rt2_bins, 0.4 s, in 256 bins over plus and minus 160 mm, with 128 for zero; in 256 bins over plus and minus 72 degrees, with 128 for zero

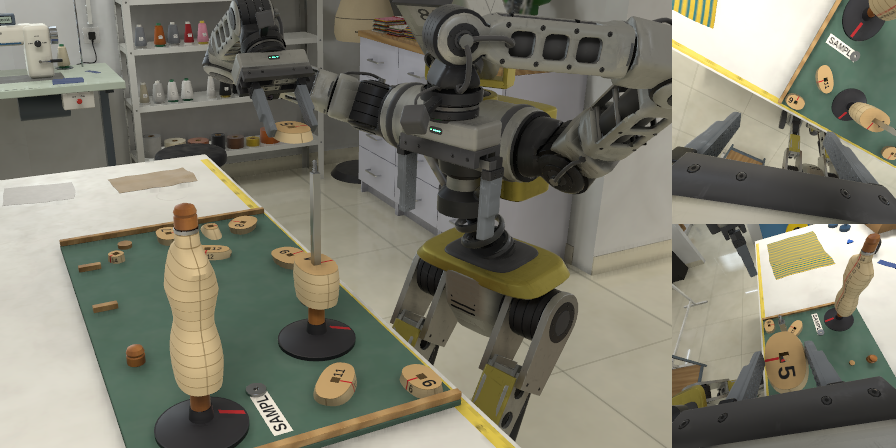R 397 -44 331, 21 71 -67, 96 -28 0, 54. L 419 274 288, 0 0 -100, 0 -100 0, 110. Base. Camera 1074 810 613, -62 -69 -38, -74 67 0

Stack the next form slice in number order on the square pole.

0 139 164 126 128 128 128 138 128 128 128 128 128 128 0 128 128 128
